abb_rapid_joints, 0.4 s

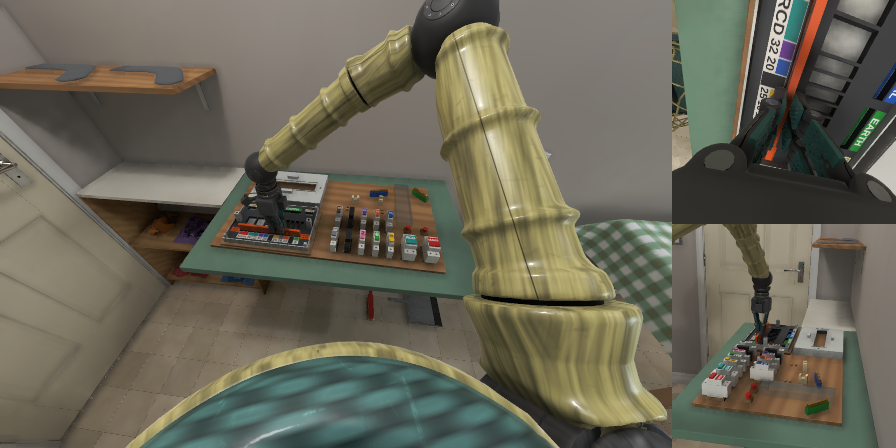R joints 123 9 45 102 -57 -51 -2, 688 71 66, -1 1 -100, 94 -35 -1, 7. Torso joints 598. Base. Head -12 46. Camera 129 -18 628, 68 -14 -72, -21 -98 0
MoveAbsJ [123.0,8.7,45.3,102.2,-57.0,-50.6,-1.9], vmax, fine, tool0;
g_MoveTo 7.4;
Set_torso [598.0];
Set_base [0.0,0.0,0.0];
Set_head [-12.0,46.0];

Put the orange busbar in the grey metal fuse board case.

MoveAbsJ [122.6,8.6,45.1,102.1,-57.2,-50.2,-1.7], vmax, fine, tool0;
g_MoveTo 0.0;
Set_base [0.1,0.0,0.0];
